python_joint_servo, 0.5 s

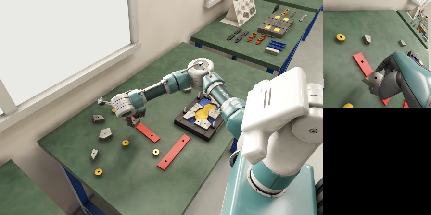R joints 92 50 -104 96 62 -103 132, 550 -309 928, -1 -1 -100, 7 -100 1, 19, tips 15 23 124, 14 70 125, 6 45 63, -10 42 56, -22 42 51. Torso joints 690. Base. Camera 177 309 1696, 26 -67 -69, -92 -38 2
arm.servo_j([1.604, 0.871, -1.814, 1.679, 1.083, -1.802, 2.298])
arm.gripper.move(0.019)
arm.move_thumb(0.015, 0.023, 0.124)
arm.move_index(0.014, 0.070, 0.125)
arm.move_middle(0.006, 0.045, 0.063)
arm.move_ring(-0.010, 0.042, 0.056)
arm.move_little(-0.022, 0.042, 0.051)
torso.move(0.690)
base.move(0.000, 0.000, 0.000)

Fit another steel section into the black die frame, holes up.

arm.servo_j([1.681, 1.311, -1.839, 2.143, 0.878, -1.684, 1.947])
arm.gripper.move(0.004)
arm.move_thumb(0.016, 0.044, 0.118)
arm.move_index(0.018, 0.049, 0.119)
arm.move_middle(0.006, 0.045, 0.062)
arm.move_ring(-0.011, 0.043, 0.055)
arm.move_little(-0.021, 0.041, 0.051)
